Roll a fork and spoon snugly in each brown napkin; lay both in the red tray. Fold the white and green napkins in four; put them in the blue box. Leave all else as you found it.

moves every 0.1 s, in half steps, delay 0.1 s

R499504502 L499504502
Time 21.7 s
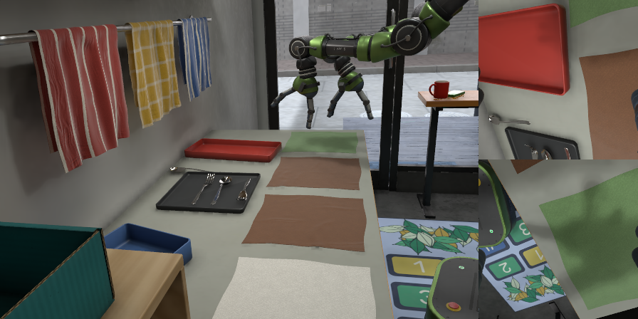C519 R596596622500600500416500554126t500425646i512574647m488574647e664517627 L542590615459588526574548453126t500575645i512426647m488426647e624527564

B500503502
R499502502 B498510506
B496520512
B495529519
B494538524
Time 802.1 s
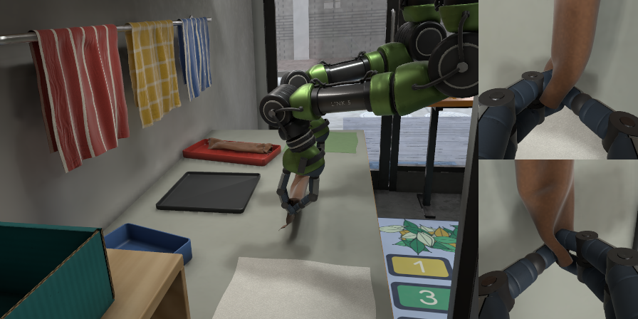C519 R539607525477597506406477523000t500493646i512506647m488506647e618527533 L524607464478597506595523477000t500507646i512495649m488499646e590527420

R504480499 L502478500
hold
hold
hold
hold
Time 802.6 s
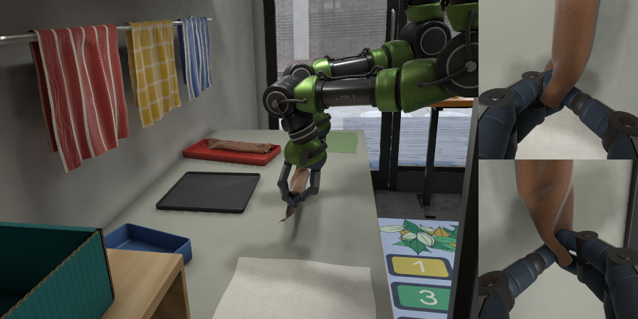C519 R539604525475597506406474523000t500493646i512506647m488506647e620527533 L524604464475597507594526477000t500507646i512495649m488499646e592527419

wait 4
B500499500
B500499501
R502498501 B500498501
B500498501
B500498502
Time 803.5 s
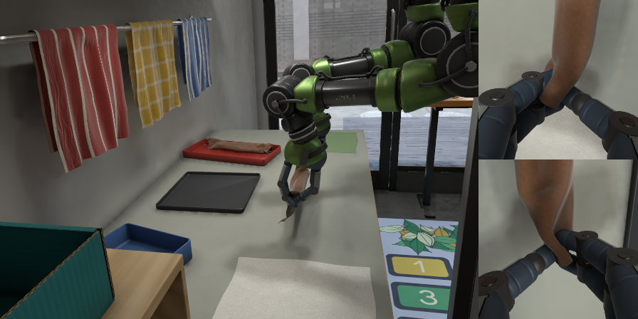C519 R539604525475597506406474523000t500493646i512506647m488506647e620527533 L524604464475597507594526477000t500507646i512495649m488499646e592527420

B500498502
B499497502
B499497502
B500496503
B500496503
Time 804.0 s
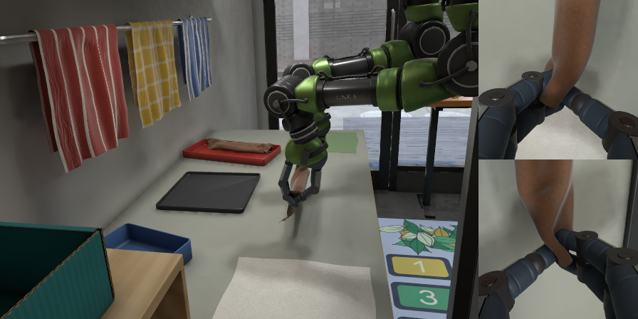C519 R539604526475597506406474522000t500493646i512506647m488506647e620527535 L524604465475597506594525478000t500507646i512495649m488499646e593527421

B500496503
B499496503
B499495503
R502498500 B500495503
B500495504
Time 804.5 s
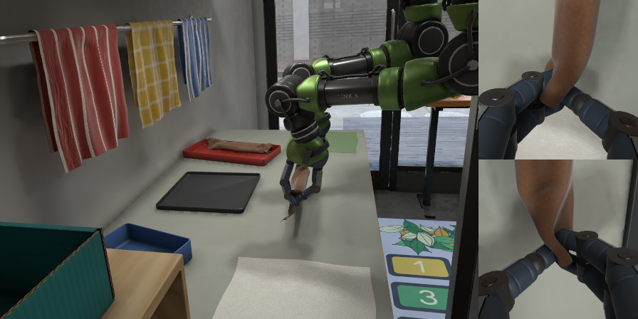C519 R539604528475597506406474521000t500493646i512506647m488506647e621527537 L525604466475597506594525479000t500507646i512495649m488499646e595527423

B499495504
B499495504
B500495503
B500495504
B500495504
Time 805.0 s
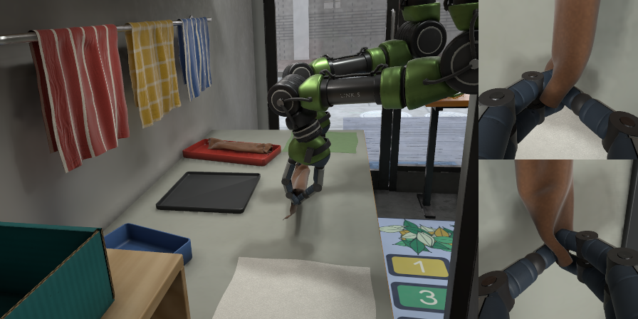C519 R539604529475597505405474520000t500493646i512506647m488506647e620527540 L526604467475597506595526481000t500507646i512495649m488499646e596527425

B499495504
B499494504
B499494504
B500495504
B500495503
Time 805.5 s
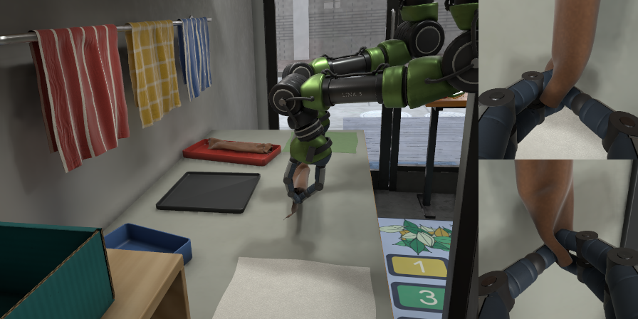C519 R539604531475597505405474519000t500493646i512506647m488506647e620527542 L527604469475597505595526482000t500507646i512495649m488499646e598527428

B500495503
B499495504
B499495504
B500496503
B500496503
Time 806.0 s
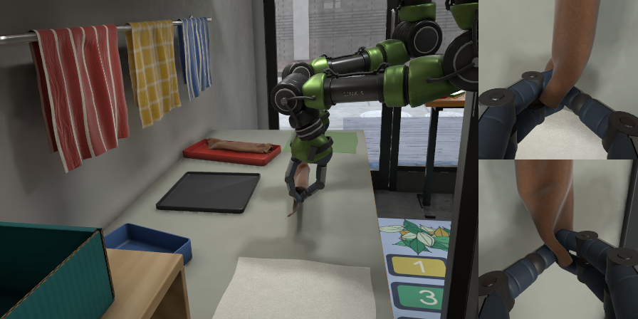C519 R539604532475597504405474517000t500493646i512506647m488506647e620527545 L528604470475597505595525483000t500507646i512495649m488499646e600527430

B500496503
B499496503
B499496503
B500497502
B500497502
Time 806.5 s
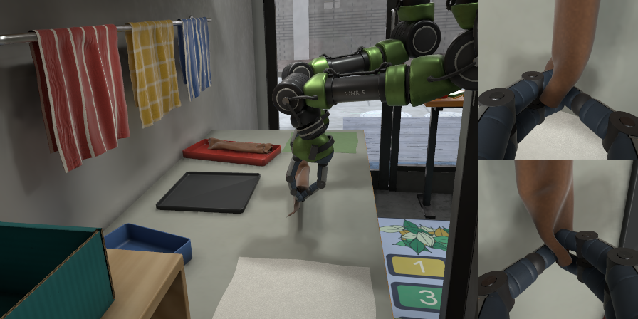C519 R540604534475597504405474516000t500493646i512506647m488506647e620527547 L529604471475597505595525485000t500507646i512495649m488499646e601527432

B500497502
hold
B500498501
hold
B500499501
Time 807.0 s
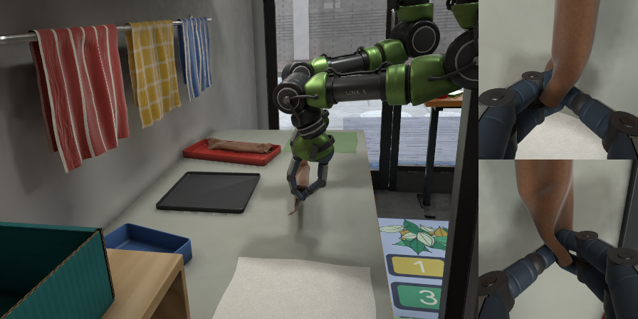C519 R539604534475597504405474516000t500493646i512506647m488506647e620527549 L529604472475597505596526485000t500507646i512495649m488499646e601527433

hold
hold
B500499501
hold
hold
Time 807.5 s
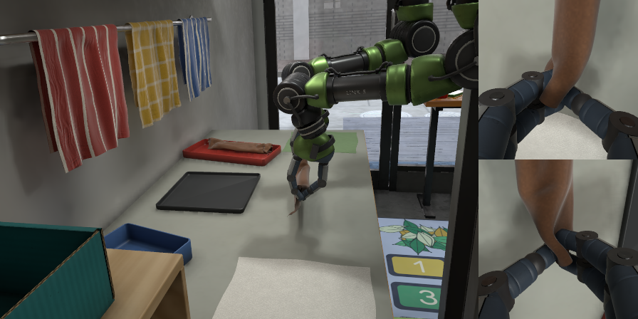C519 R539604535475597504405474515000t500493646i512506647m488506647e620527549 L530604472475597504596526485000t500507646i512495649m488499646e602527433

B500499500
B499498501
hold
B500498502
B500497502
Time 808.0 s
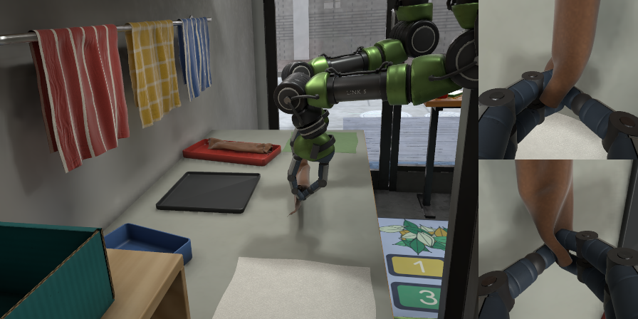C519 R540604535475597504405474515000t500493646i512506647m488506647e620527550 L530604473475597504596526486000t500507646i512495649m488499646e602527434

B500497502
B500497502
B500497503
B499496503
B499496503
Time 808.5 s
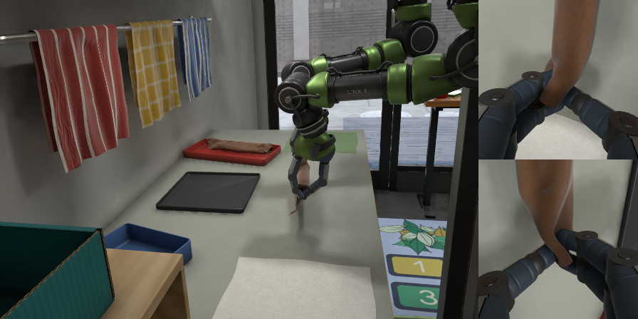C519 R539604536475597504404474514000t500493646i512506647m488506647e620527551 L530604473475597504596525486000t500507646i512495649m488499646e603527435

B500496503
B500496503
B500495503
B499495503
B499495504
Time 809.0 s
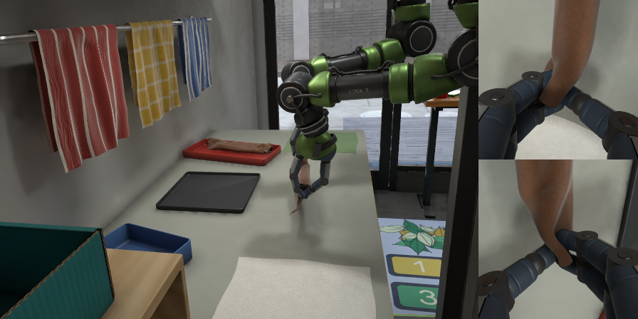C519 R540604537475597503404474513000t500493646i512506647m488506647e620527553 L531604475475597504596526488000t500507646i512495649m488499646e604527437

B500495504
B500495504
B499495504
B499494504
B500494504
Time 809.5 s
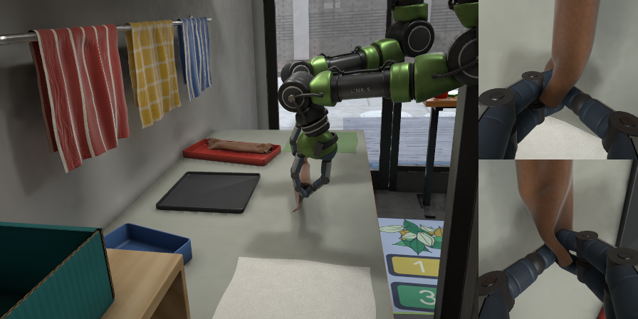C519 R540604539474597503404474512000t500493646i512506647m488506647e620527556 L532604476475597504596526489000t500507646i512495649m488499646e606527440

B500495504
B499495504
B499495503
B500495503
B500495504
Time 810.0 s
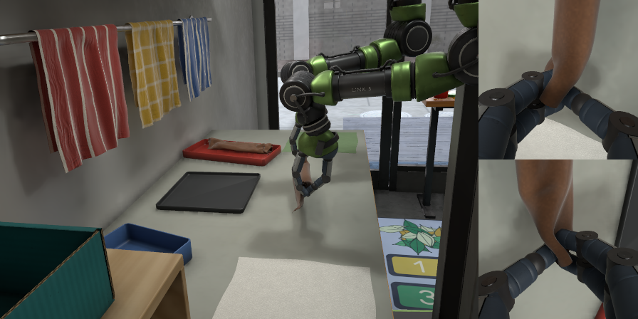C519 R540604540474597503404474510000t500493646i512506647m488506647e619527559 L533604478475597503596525490000t500507646i512495649m488499646e607527443

B499495504
B499495503
B500495503
B500495503
B500496503
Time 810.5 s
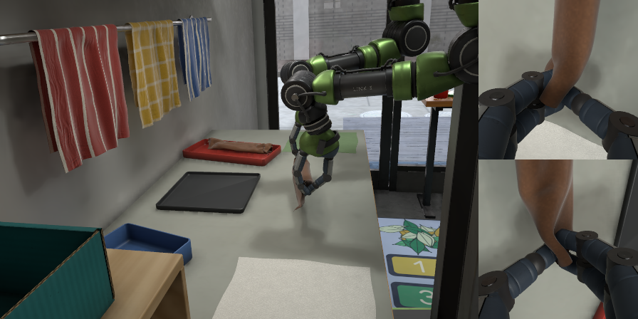C519 R540604542474597502404474509000t500493646i512506647m488506647e619527562 L534604479475597503596526492000t500507646i512495649m488499646e608527445

B500496503
B500497503
B499497503
B499497502
B500497502
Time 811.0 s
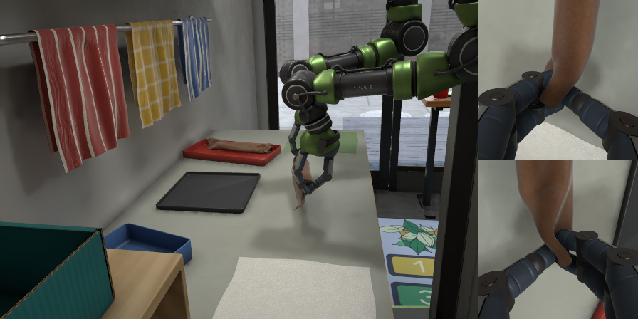C519 R539604543474597502404474508000t500493646i512506647m488506647e619527564 L534604480475597502596525493000t500507646i512495649m488499646e609527447

B500498502
B500498501
B500498501
hold
hold
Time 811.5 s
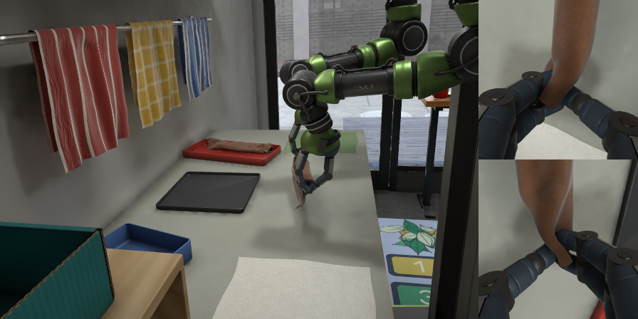C519 R540604544474597502404474507000t500493646i512506647m488506647e619527565 L535604481475597502596526493000t500507646i512495649m488499646e610527448

B500499500
hold
hold
B500500501
hold
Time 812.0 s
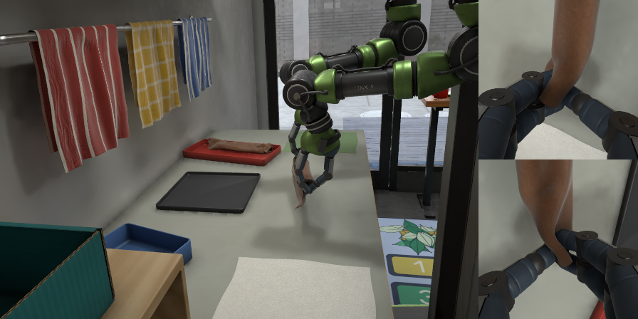C519 R540604544474597502404474507000t500493646i512506647m488506647e619527565 L535604481475597502596526493000t500507646i512495649m488499646e610527448

B499499501
B499498501
B500497502
B500497502
B500497502
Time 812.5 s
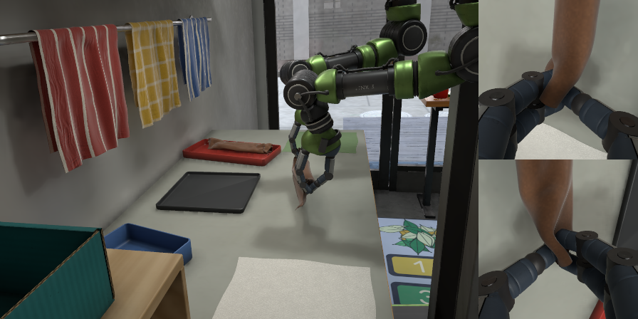C519 R540604544474597502404474507000t500493646i512506647m488506647e619527566 L535604481475597502596526494000t500507646i512495649m488499646e611527449

B500497502
B500497502
B500497503
B499496503
B499495503
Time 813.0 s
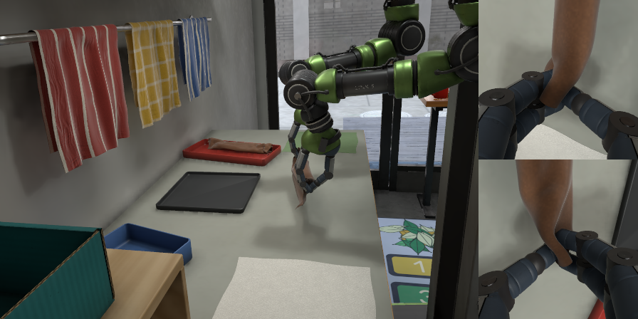C519 R539604545474597502404474506000t500493646i512506647m488506647e618527567 L535604482475597502597525495000t500507646i512495649m488499646e611527451

B499494504
B500494504
B500494504
B499494504
B499494505
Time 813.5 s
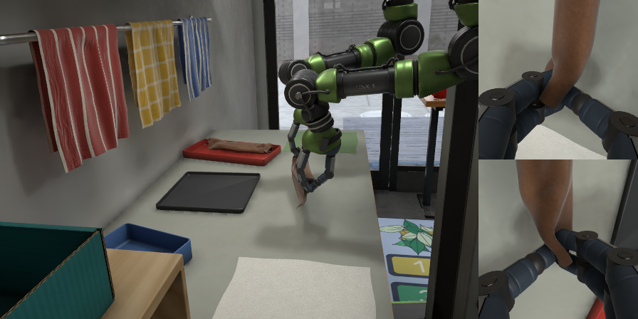C519 R539603546474597501403474505000t500493646i512506647m488506647e619527570 L536604483475597502597525496000t500507646i512495649m488499646e613527452

B499494504
B500494504
B500495504
B500495503
B499496503
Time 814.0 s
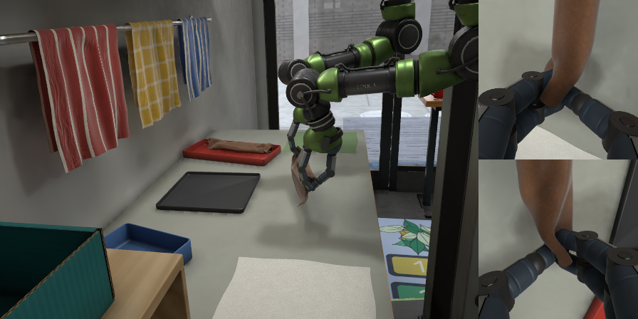C519 R539603548474597501403474503000t500493646i512506647m488506647e619527573 L537603485475597501597525497000t500507646i512495649m488499646e615527455

L502500501 B499496503
B500496503
B500496503
B500496504
B500495504
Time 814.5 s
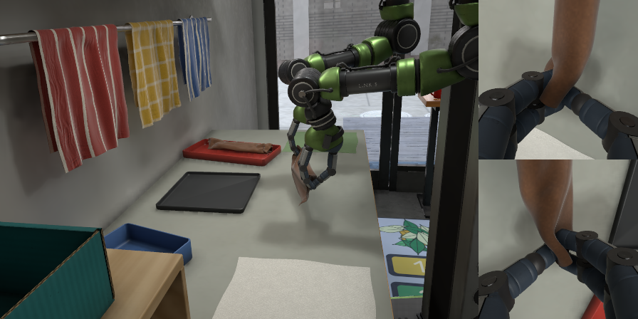C519 R539603550474597501403474502000t500493646i512506647m488506647e619527576 L538603487474597501597526499000t500507646i512495649m488499646e616527458

B500495504
B499495503
B499496503
B500496503
B500496503
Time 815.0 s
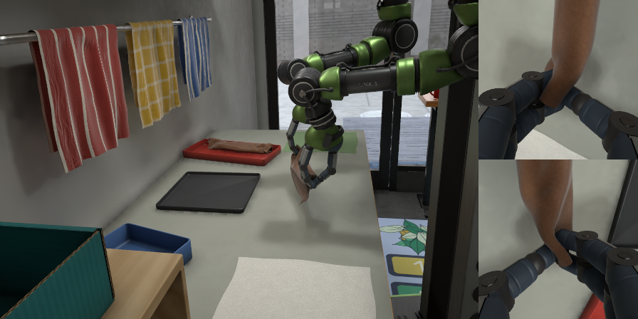C519 R539603551474597500403474501000t500493646i512506647m488506647e619527579 L539603488474597501597526500000t500507646i512495649m488499646e617527460

B499496503
B499496503
B500497502
B500497502
B500497502
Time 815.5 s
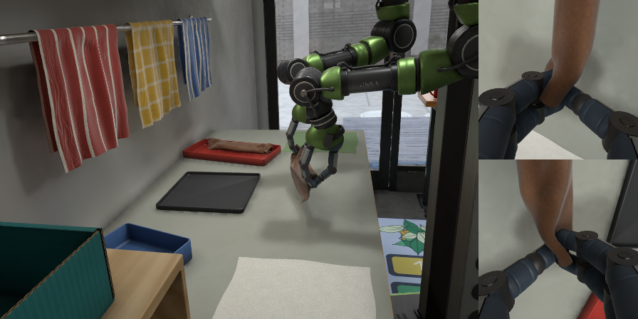C519 R539603552474597500403474500000t500493646i512506647m488506647e618527581 L539603489474597500597526501000t500507646i512495649m488499646e618527462

hold
B500499501
B500498501
hold
B500499501
